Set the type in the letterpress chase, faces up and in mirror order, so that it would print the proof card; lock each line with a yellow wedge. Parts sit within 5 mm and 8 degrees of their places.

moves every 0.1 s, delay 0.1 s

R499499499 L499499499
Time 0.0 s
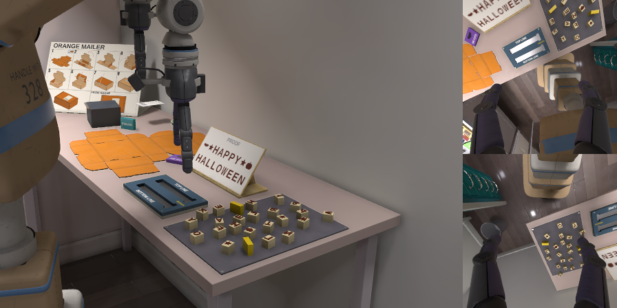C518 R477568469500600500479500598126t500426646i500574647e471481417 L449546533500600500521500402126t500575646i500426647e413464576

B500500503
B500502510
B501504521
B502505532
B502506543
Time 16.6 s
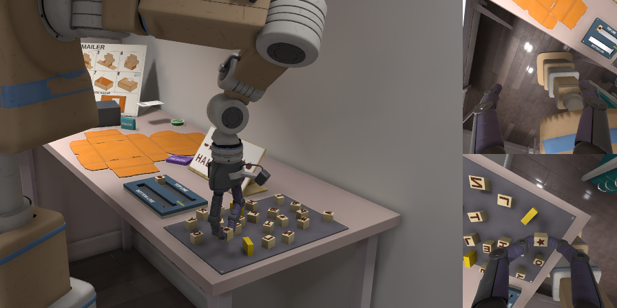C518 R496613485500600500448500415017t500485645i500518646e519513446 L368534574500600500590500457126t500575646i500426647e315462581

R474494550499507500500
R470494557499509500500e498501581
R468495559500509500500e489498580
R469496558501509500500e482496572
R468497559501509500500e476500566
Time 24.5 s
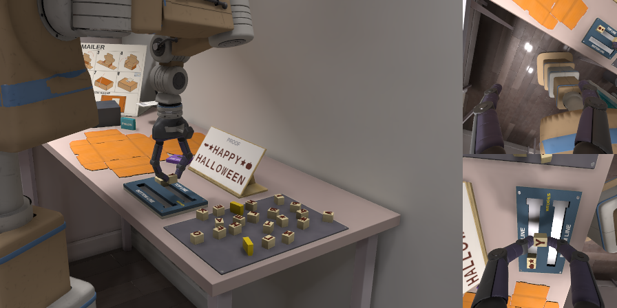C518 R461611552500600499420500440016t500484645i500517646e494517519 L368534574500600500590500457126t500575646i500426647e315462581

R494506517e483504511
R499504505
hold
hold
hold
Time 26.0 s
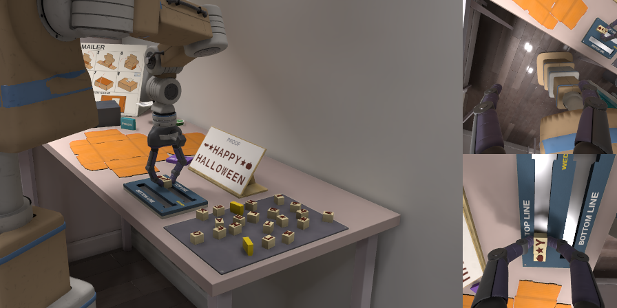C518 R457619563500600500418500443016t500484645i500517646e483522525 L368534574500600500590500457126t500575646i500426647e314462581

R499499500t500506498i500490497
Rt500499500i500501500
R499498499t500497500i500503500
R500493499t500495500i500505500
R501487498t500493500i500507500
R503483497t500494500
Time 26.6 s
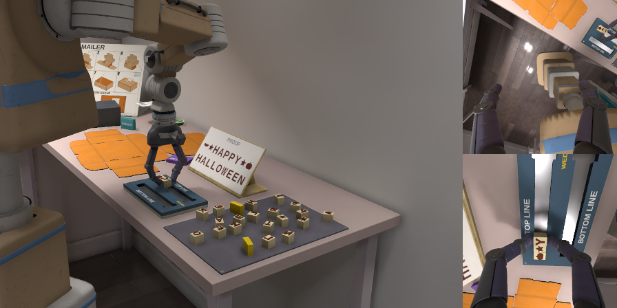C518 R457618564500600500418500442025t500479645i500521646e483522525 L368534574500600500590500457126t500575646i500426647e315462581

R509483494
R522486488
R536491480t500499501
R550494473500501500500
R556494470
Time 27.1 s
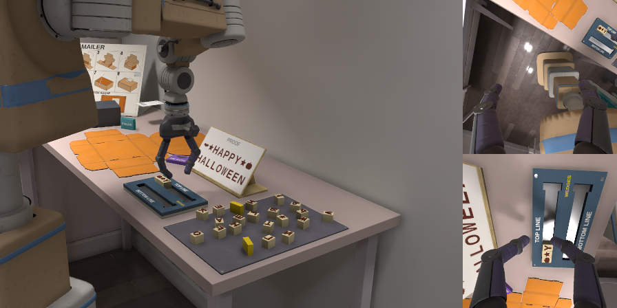C518 R468612558500600501418500443035t500474646i500526646e492517520 L368534574500600500590500457126t500575646i500426647e314462581

R559495469
R558496469e531491463
R560497468e527490463
R558499469
R560500469500501500500
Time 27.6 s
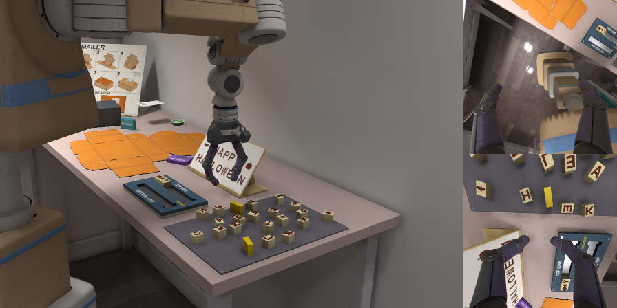C518 R498610543500600501418500443036t500474646i500526646e510513500 L368534574500600500590500457126t500575646i500426647e314462581

R558501469
R560501469
R558503470
R551506473499501499500
R543508476
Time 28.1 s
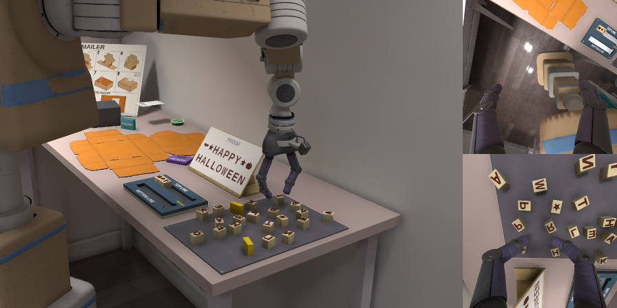C518 R531613526499600500417500444036t500474646i500526646e518512483 L368534574500600500590500457126t500575646i500426647e314462581

R528508484500500499500
R514506491
R505503497
hold
hold
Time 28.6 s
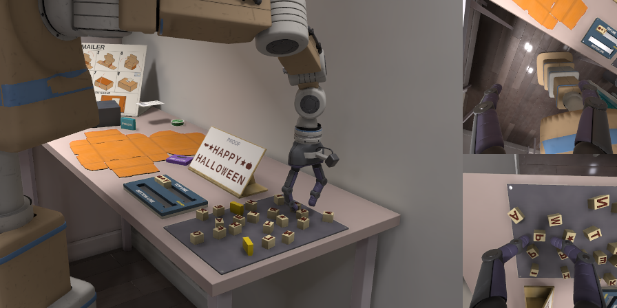C518 R540616522500600500417500444036t500474646i500526646e518514482 L368534574500600500590500457126t500575646i500426647e314462581

hold
hold
hold
R497497500
R496497500
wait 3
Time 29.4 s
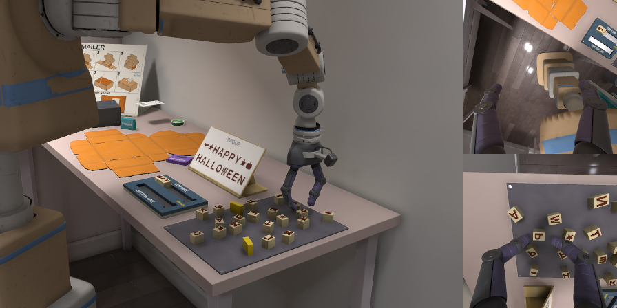C518 R539616522500600500417500444036t500474646i500526646e518514482 L368534574500600500590500457126t500575646i500426647e315462581

R499508500t500506500i500496501
R499516501500501500500
R499513500t500506499i500496500
R499504500t500506500i500494500
Rt500506500i500494500
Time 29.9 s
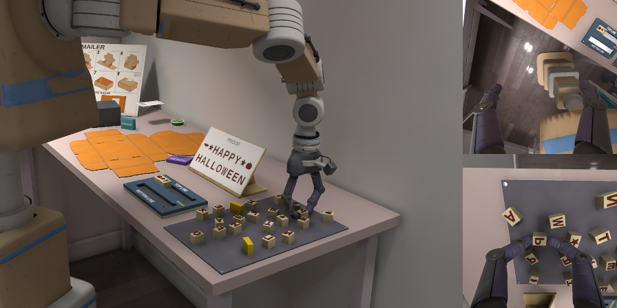C518 R539621523500600500416500445026t500480646i500522647e517518484 L368534574500600500590500457126t500575646i500426647e315462581

R498497499
R498489499t500504498i500494498
R498481499t500513494i500479491
R496475501t500522488i500467482
R490476503t500525487i500464480
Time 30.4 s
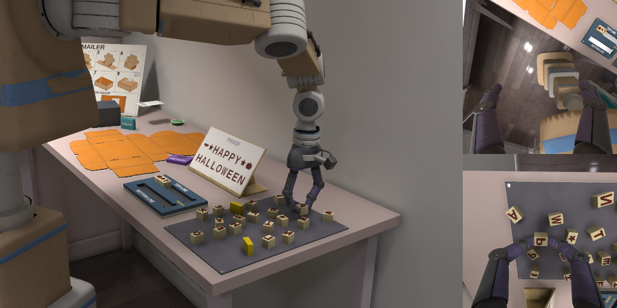C518 R539616523500600500416500445018t500484646i500518646e518516482 L368534574500600500590500457126t500575646i500426647e315462581

R477482509
R464489515e498492508
R452493522500499500500
R444494524
R441495525
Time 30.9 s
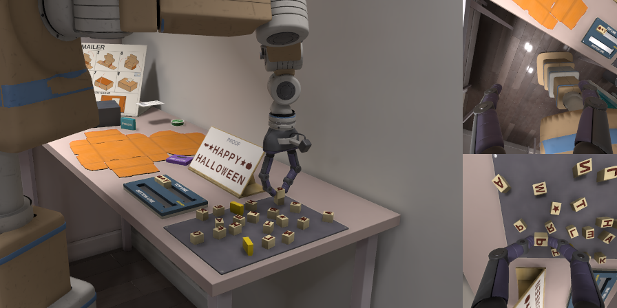C518 R523610530500600501417501444016t500485645i500518646e518511483 L368534574500600500590500457126t500575646i500426647e314462581

R442495525
R441497526500499501500
R442498525e481503538
R442499525500499500500
R443500525
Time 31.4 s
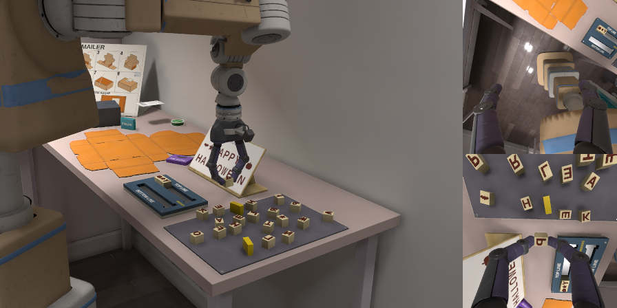C518 R494609543500600500417500444016t500485645i500518646e512512498 L368534574500600500590500456126t500575646i500426647e315462581

R442502525
R442503525500499501500
R447505523
R456507519
R472507511
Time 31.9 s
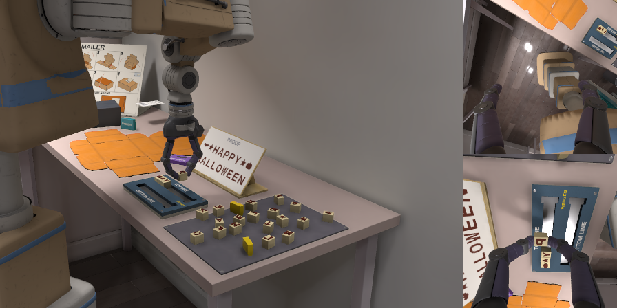C518 R466611556500600500418500443016t500485645i500518646e496516517 L368534574500600500590500456126t500575646i500426647e315462581

R484506506
R494503502
hold
hold
hold
hold
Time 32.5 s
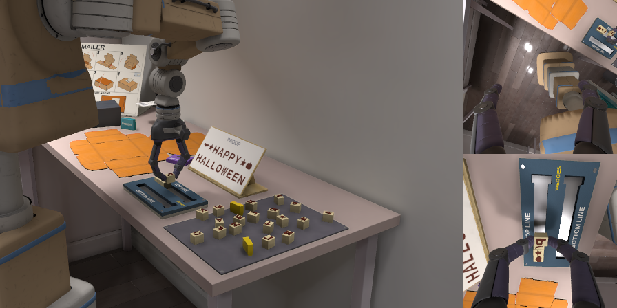C518 R460614559500600500418500443016t500485645i500518646e490519522 L368534574500600500590500456126t500575646i500426647e314462581

hold
R502499498
hold
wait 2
R499505500
R498510503
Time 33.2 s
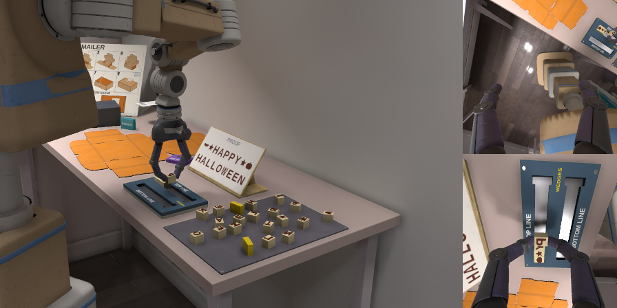C518 R460614558500600500418500443016t500485645i500518646e490519521 L368534574500600500590500457126t500575646i500426647e314462581

R498511503
R498508502
R499505500
R499503500
hold
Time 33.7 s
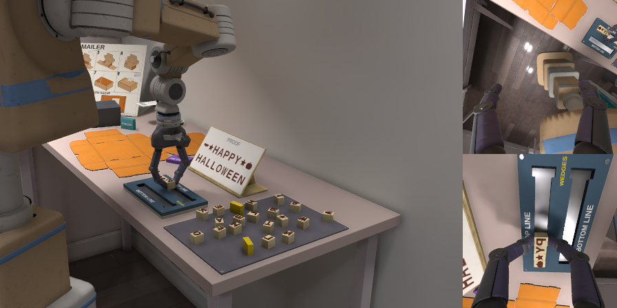C518 R460619560500600500418500443016t500485645i500518646e487522522 L368534574500600500590500457126t500575646i500426647e315462581

R500500499
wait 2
R499499499t500512495i500480492
R499499500t500499500i500499500
Rt500498500i500502500
R500498499t500497500i500504500
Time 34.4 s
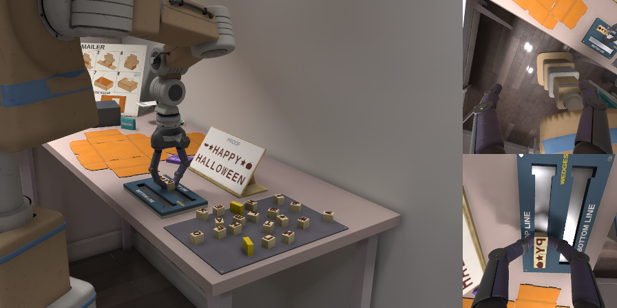C518 R460619560500600500418500443018t500484645i500518646e487522523 L368534574500600500590500457126t500575646i500426647e315462581

R500493499t500492500i500507500
R500487499t500491500i500508500
R503483497500498500500t500494500i500504500
R510482494500492500500e509484498
R525486490500480500500
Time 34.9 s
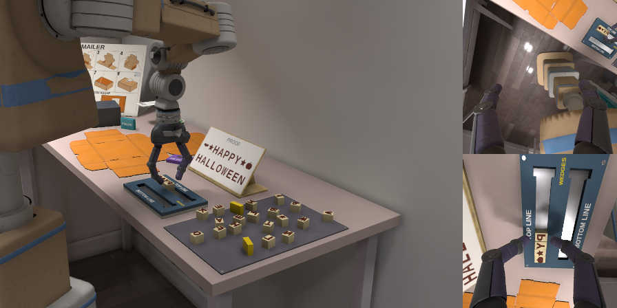C518 R460615560500600500419500442036t500474646i500526646e488520522 L368534574500600500590500457126t500575646i500426647e315462581

R540491485500468500500
R555494479500458500500
R562495475500451500500
R564495475500448500500
R564496475500447499500
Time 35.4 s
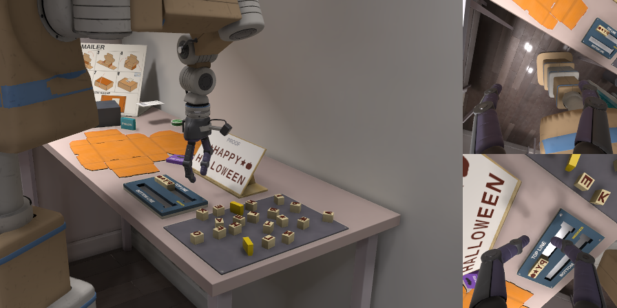C518 R481611552500600500464500407036t500474646i500526646e502511512 L368534574500600500590500457126t500575646i500426647e314462581

R566498475500447499500
R565499475500447499500e519500472
R565501475500447500500e515506473
R563503475500448500500e511509479
R558506477500451499500e506509488
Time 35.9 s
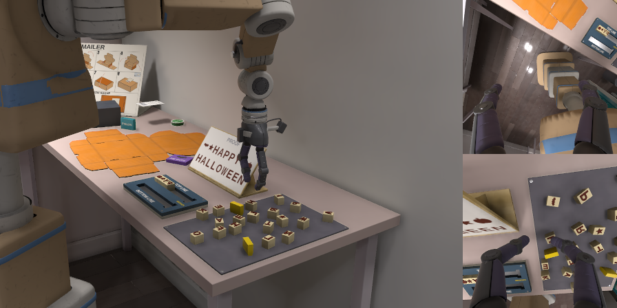C518 R515611540500600500553501415035t500474646i500526646e513508496 L368534574500600500590500457126t500575646i500426647e314462581

R548508481500459499500e501511497
R532507488500472499500e498508504
R516506493500485499500
R505503497500493499500
hold
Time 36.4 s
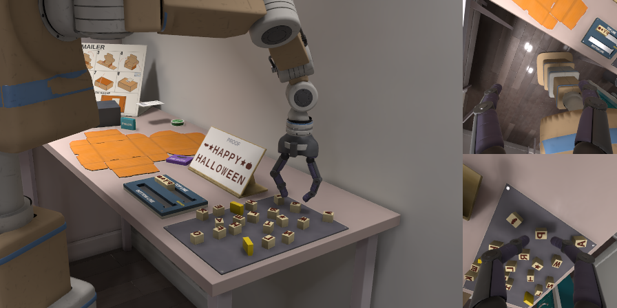C518 R537615532500600500592500460035t500474646i500526646e515512493 L368534574500600500590500456126t500575646i500426647e314462581

hold
hold
hold
R498498500
R496498500
hold
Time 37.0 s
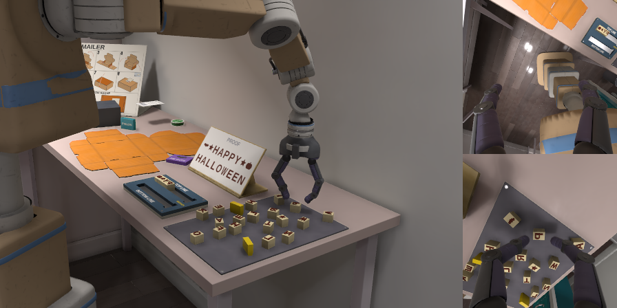C518 R537616532500600500593500462035t500474646i500526646e515512493 L368534574500600500590500457126t500575646i500426647e315462581

hold
hold
R499508499t500504500i500496500
R499516499500499500500
R499513499i500496500
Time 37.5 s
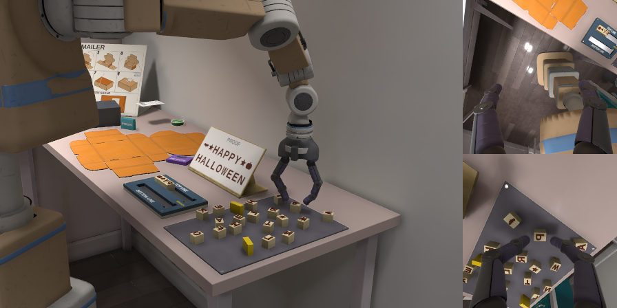C518 R537619532500600500593500463030t500477646i500524646e514514494 L368534574500600500590500456126t500575646i500426647e314462581

Rt500504500i500496500
Ri500496500
R498496500t500504500i500496500
R498489500t500504500i500496500
R498481500i500496500
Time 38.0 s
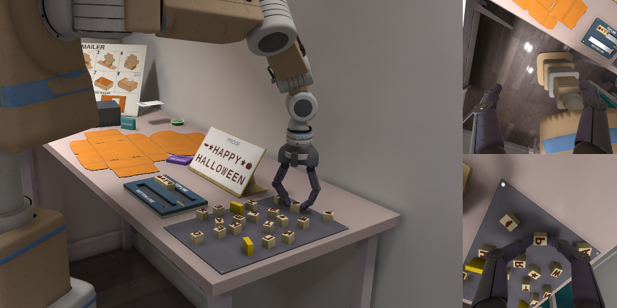C518 R537619532500600500593500463021t500482646i500519647e514514494 L368534574500600500590500456126t500575646i500426647e314462581

R495476500500503500500t500503499i500493498
R489476502500508500500t500512495i500479491
R475482506500520500500t500521489i500467482
R460489511500532500500t500524488i500466481
R447493515500543500500t500524488i500466481
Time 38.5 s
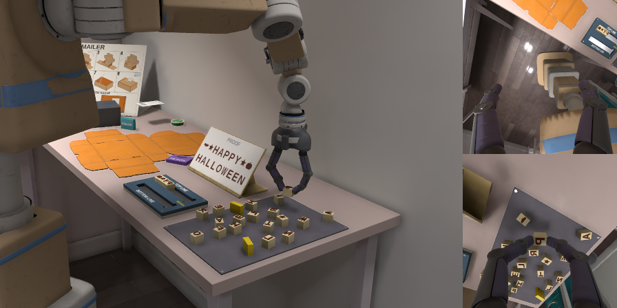C518 R528610535500600501581500441017t500484645i500517646e516509491 L368534574500600500590500456126t500575646i500426647e314462581

R440495517500550500500
R437496518500553500500
R436497519500553500500
R436498518500554501500
R435499518500554501500
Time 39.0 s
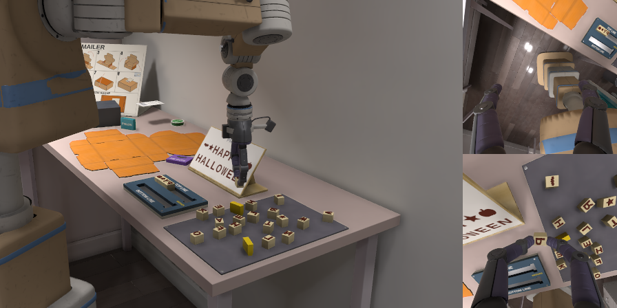C518 R497609545501600500504500400016t500484645i500517646e511514499 L368534574500600500590500457126t500575646i500426647e315462581

R436501518500554501500e474514535
R437503518500553500500e469508538
R443506517500548500500e468508534
R453507513500540500500e470508528
R468507508500528500500e478507518
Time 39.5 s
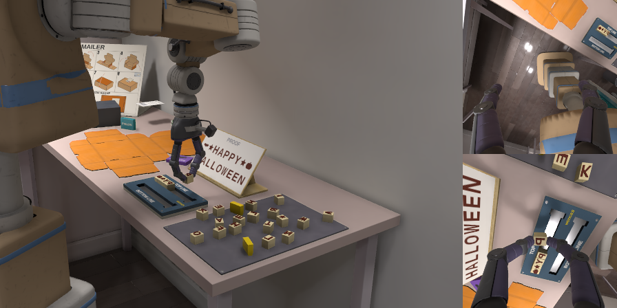C518 R469611553500600500432500427016t500484645i500517646e500518513 L368534574500600500590500456126t500575646i500426647e315462581

R483506504501516500500e487501511
R494503501e495500504
hold
R500499499500500501500
hold
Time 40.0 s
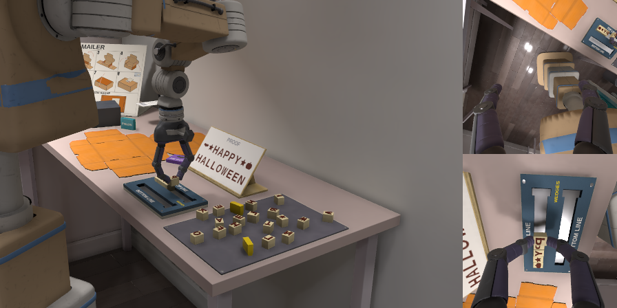C518 R463614555501600500418501442016t500484645i500517646e493519519 L368534574500600500590500456126t500575646i500426647e315462581

hold
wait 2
R501499498
R502499498
hold
hold
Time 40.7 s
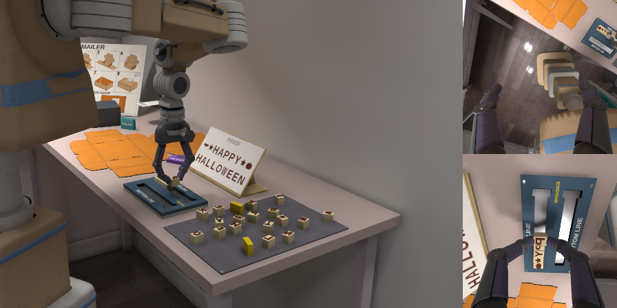C518 R463614555500600500418500442016t500484645i500517646e494520518 L368534574500600500590500457126t500575646i500426647e314462581

hold
R498504501
R497509504
R497510504
R497508502
R498506501
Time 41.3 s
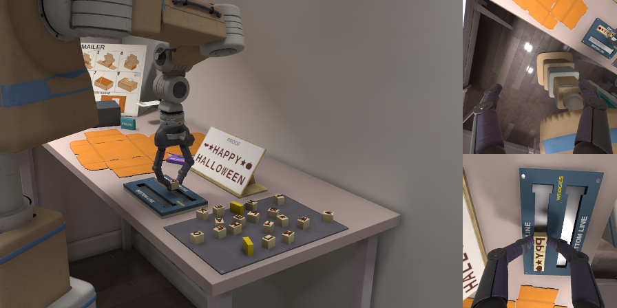C518 R462618556500600500418500442016t500484645i500517646e491522520 L368534574500600500590500457126t500575646i500426647e315462581

R499504500
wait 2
R500499499
hold
Rt500518492i500473487
R499499499t500506498i500490497
Rt500499500i500501500
R499499500t500497500i500503500
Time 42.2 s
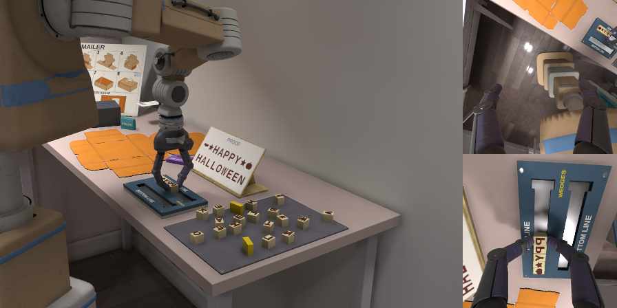C518 R462619557500600500418500442019t500482645i500517646e490523520 L368534574500600500590500457126t500575646i500426647e314462581

R500498499t500496500i500505500
R500493499t500493500i500507500
R501486499t500493501i500506501
R503482498500498500500t500496501
R509482495500493500500
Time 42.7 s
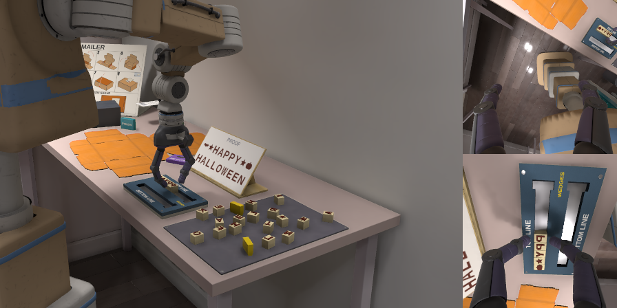C518 R462616557500600500418500442033t500475646i500524646e491522520 L368534574500600500590500457126t500575646i500426647e315462581

R524486488500483500500
R541491482500473500500
R556494476500463500500
R563494473500457500500
R566494472500454500500e529482466
